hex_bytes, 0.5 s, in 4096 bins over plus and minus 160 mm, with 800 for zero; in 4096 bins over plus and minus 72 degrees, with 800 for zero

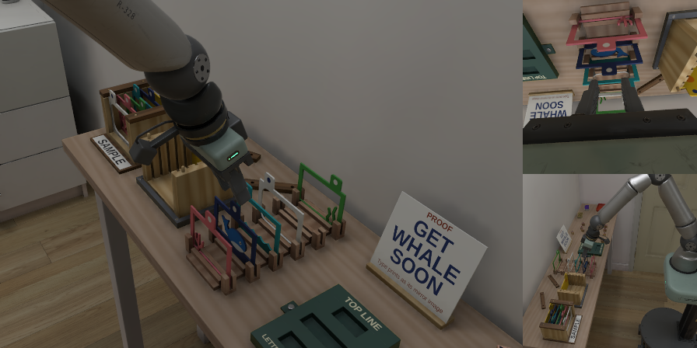R -29 473 645, 29 94 20, -58 0 81, 32. Camera 612, 1 57 82, 100 -2 0

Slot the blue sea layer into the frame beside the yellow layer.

85A806918800800800B4B
